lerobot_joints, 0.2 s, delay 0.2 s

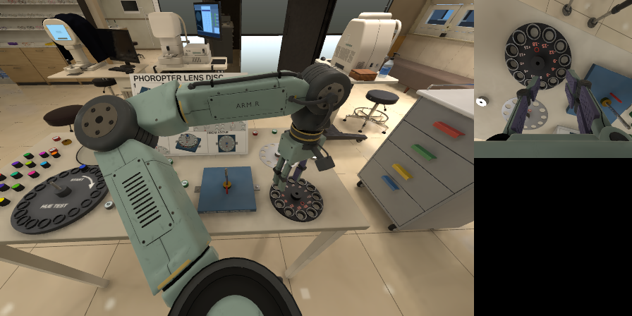R joints -43 113 64 125 -124 -97 -111, 517 -155 86, 0 1 -100, -36 93 1, 46. Torso joints 550. Base. Camera 238 -2 434, 72 -2 -69, -3 -100 0
{"j1.pos": -43.0, "j2.pos": 112.9, "j3.pos": 63.6, "j4.pos": 125.3, "j5.pos": -124.0, "j6.pos": -96.7, "j7.pos": -110.6, "grip.pos": 39, "t1.pos": 550.2, "forward.pos": 0.0, "left.pos": 0.0, "turn_left.pos": 0.0}

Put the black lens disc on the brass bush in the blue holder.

{"j1.pos": -35.0, "j2.pos": 109.7, "j3.pos": 67.7, "j4.pos": 125.9, "j5.pos": -119.2, "j6.pos": -95.1, "j7.pos": -122.9, "grip.pos": 39, "t1.pos": 551.2, "forward.pos": -0.1, "left.pos": 0.2, "turn_left.pos": 0.0}
